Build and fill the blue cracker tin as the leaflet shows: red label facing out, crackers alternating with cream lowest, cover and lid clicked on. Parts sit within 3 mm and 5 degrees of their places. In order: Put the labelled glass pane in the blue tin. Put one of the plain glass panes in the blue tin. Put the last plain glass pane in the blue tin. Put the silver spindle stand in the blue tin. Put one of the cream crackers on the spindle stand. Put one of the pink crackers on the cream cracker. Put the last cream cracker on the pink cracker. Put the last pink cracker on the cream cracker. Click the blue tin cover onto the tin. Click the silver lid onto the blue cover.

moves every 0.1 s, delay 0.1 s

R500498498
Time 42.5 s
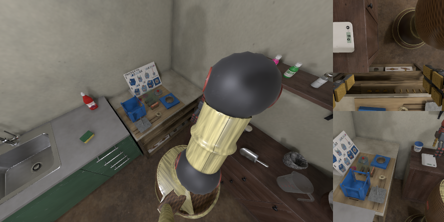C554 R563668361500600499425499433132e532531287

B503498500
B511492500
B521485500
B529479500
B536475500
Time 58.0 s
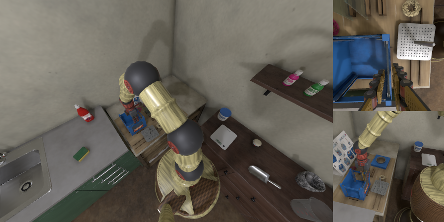C554 R438701376500600500565500424016e485554323

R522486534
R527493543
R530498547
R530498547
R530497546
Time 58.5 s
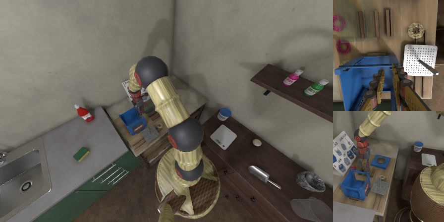C554 R451698398500600499565500424022e492556332

R530496545
R529496544
R528497542
R522498534
R515498523
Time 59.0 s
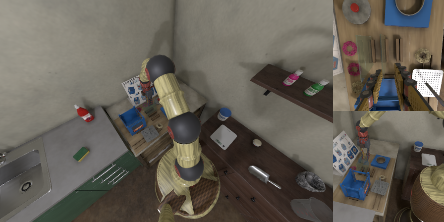C554 R465697420500600499565499424026e498562344

R507497511
hold
hold
R500498498
hold
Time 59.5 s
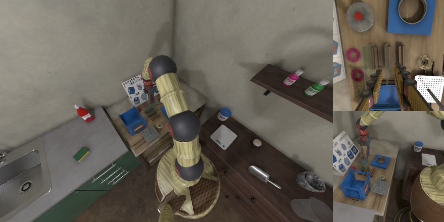C554 R467696423500600500565500424026e499563345

hold
R500499498
R499499498
hold
hold
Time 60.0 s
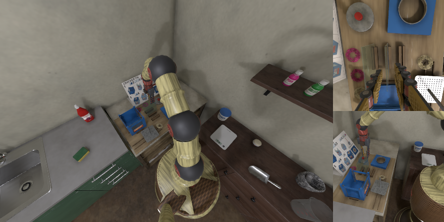C554 R467697423500600500565500424026e498563345

hold
R498506497500500500494
R496514497
R496520497
R497521498
R498519498
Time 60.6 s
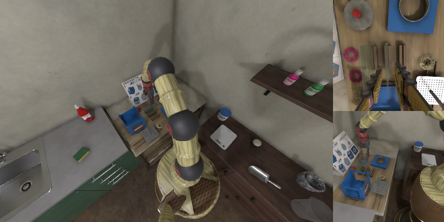C554 R465704423500600499565499424024e496567348

R500515498
R500507498
hold
hold
R500498499501500500480
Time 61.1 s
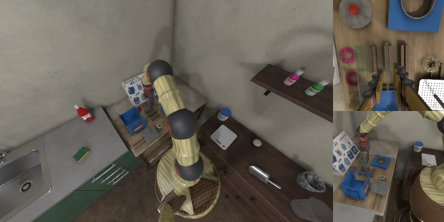C554 R465709422500600500565500424020e496569349

hold
hold
hold
hold
hold
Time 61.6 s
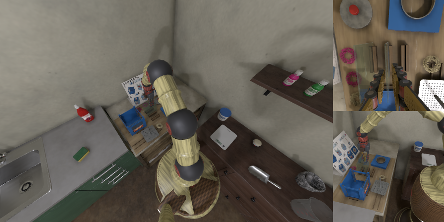C554 R465710422500600500565500424007e496569349

hold
hold
hold
hold
R500486498
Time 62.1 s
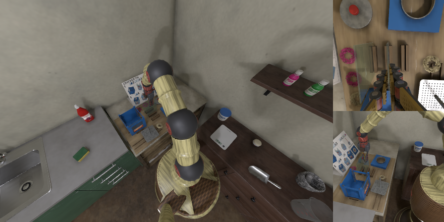C554 R465710422500600500565500424002e496569349

R500472498
R499456497500503500500
R497448494499507500500
R493443493499514500500
R490443491499519500500
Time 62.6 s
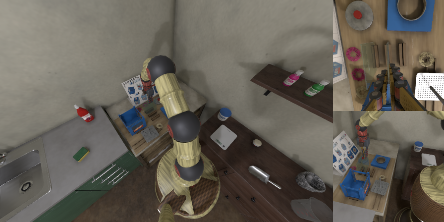C554 R464691421500600500559500419002e498558341

R488445489499522499500
R485446487499524499500
R480450483499527499500
R474454478499528500500
R467465472499528500500
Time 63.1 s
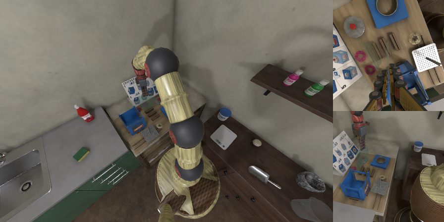C554 R456664415501600500518499402002e498548329

R462475468499528499500
R458487465498527499500
R456493466499525500500
R457497465499524500500
R458498465499524500500
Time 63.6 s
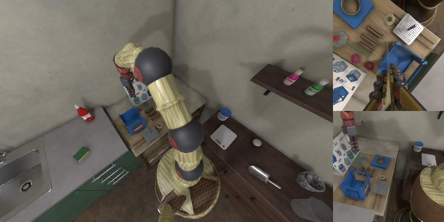C554 R434655399503600498469499405002e491545321

R458499465499524500500
R458502465499524500500
R461511467500523499500
R466520472500521499500
R478523481499515500500
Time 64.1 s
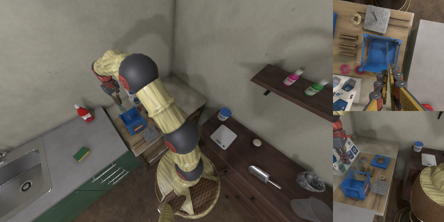C554 R412659381504600497432501427002e480549317

R490519491499509501500
R499511497
hold
hold
hold
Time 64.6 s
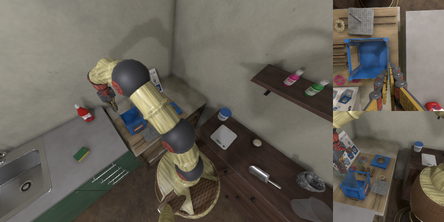C554 R407666377503600496424500435002e478551317

hold
hold
R502498501
R503498501
hold
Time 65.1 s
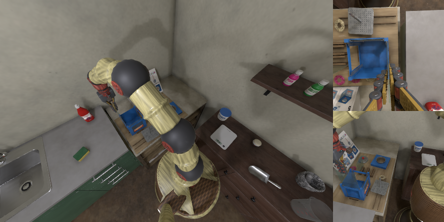C554 R407666377503600496424500435002e478551318

hold
hold
R502499501
R503501502
R503502502
R503501501
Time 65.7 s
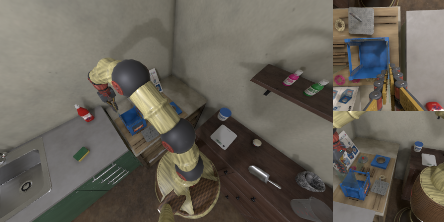C554 R407667378503600496424500435002e477551318

R503500500
R503499501
R503499502
R503500502
R502502501
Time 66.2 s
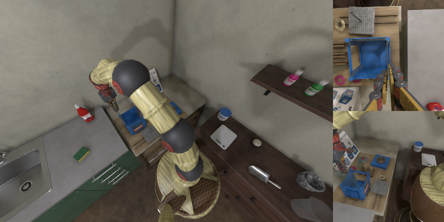C554 R408668379503600496424500435002e477552319

R500501501
R499500502
R499499502
R500499501
R501500500
